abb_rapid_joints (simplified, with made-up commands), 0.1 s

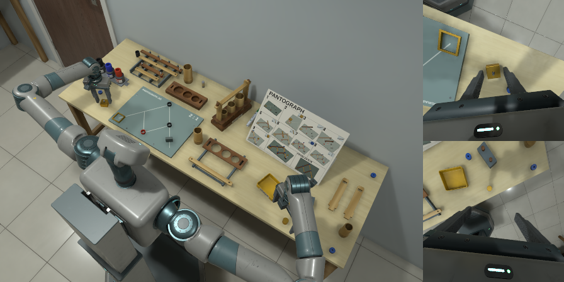R joints 99 87 -82 129 -79 103 -107, 389 -462 205, 0 0 -100, -50 -87 0, 128. L joints 79 91 -92 96 89 -78 38, 425 673 31, 0 0 -100, -54 84 0, 58. Torso joints 635. Base. Camera -211 -567 1534, 44 34 -83, 62 -79 0
T_ROB_R: MoveAbsJ [98.8,86.5,-81.8,128.8,-78.8,102.5,-106.6], v10, fine, tool0;
T_ROB_R: g_MoveTo 128.0;
T_ROB_L: MoveAbsJ [79.4,91.1,-91.9,96.1,88.7,-77.7,37.6], v10, fine, tool0;
T_ROB_L: g_MoveTo 58.0;
Set_torso [634.6];
Set_base [0.0,0.0,0.0];

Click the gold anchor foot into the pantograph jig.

T_ROB_L: MoveAbsJ [78.7,91.0,-92.3,96.0,88.6,-76.5,37.7], v60, fine, tool0;
Set_base [0.1,-0.2,0.0];
